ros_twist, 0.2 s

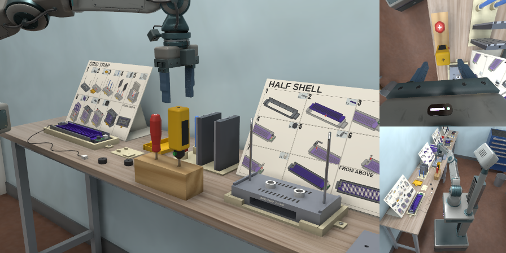R 202 -694 259, 1 -1 -100, 96 -26 1, 75. Base. Camera -664 -1145 442, 87 42 -26, 43 -90 -1

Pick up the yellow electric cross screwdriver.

twist: {linear: {x: 0.000, y: 0.000, z: 0.000}, angular: {x: 0.00, y: 0.00, z: 0.00}}
gripper: {position: 0.075}
cmd_vel: {linear: {x: 0.000, y: 0.000}, angular: {z: 0.00}}
